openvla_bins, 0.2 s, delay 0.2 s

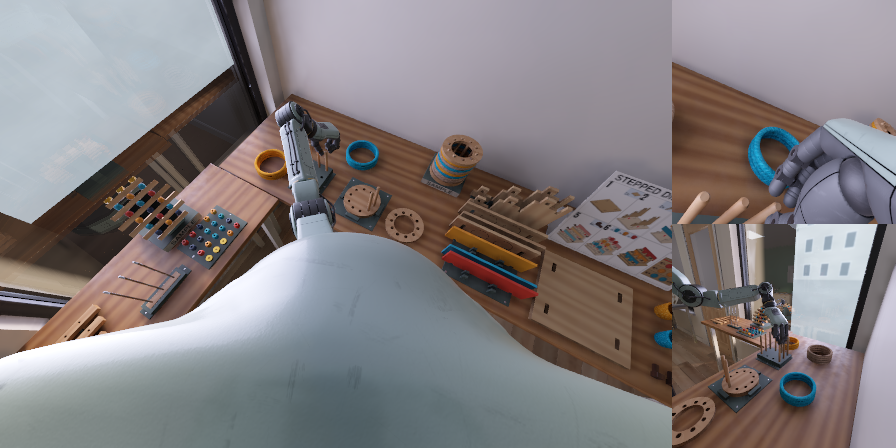R -43 -299 958, 1 43 90, 83 -51 23, 16, tips 19 39 149, 31 74 150, 8 74 150, -13 48 80. Base. Head 5 64. Camera 1712, 0 -44 -90

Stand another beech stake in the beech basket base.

128 129 130 128 128 128 27 128 128 128 128 128 128 128 128 128 128 128 128 128 128 128 128 128
